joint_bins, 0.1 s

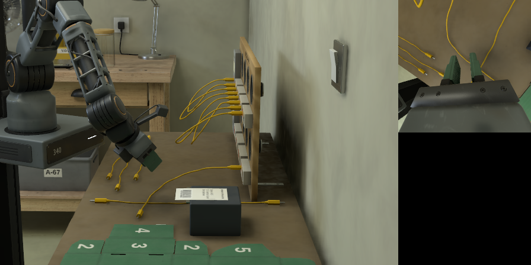R joints 31 42 97 49 61 59, 520 -128 101, 24 63 -74, 86 -50 -14, 23. Torso joints 504. Base. Camera 1282 -1488 568, -41 88 -25, 91 42 1

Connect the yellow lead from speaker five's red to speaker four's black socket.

125 128 119 102 124 123 63 128 128 128 128
